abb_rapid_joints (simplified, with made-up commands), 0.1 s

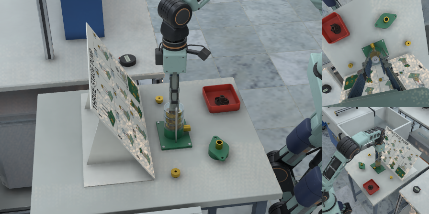R joints 3 35 36 88 -22 64 -147, 525 201 134, 0 0 -100, -9 100 0, 30. Torso joints 366. Base. Camera 466 1402 1059, 6 -78 -62, -100 -8 0
MoveAbsJ [2.5,35.0,35.7,88.3,-21.9,64.1,-146.9], v10, fine, tool0;
g_MoveTo 29.9;
Set_torso [366.3];
Set_base [0.0,0.0,0.0];

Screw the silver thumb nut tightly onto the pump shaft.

MoveAbsJ [2.4,35.0,35.6,88.3,-21.8,64.1,-146.4], v10, fine, tool0;
g_MoveTo 13.9;
Set_base [0.1,0.0,0.0];
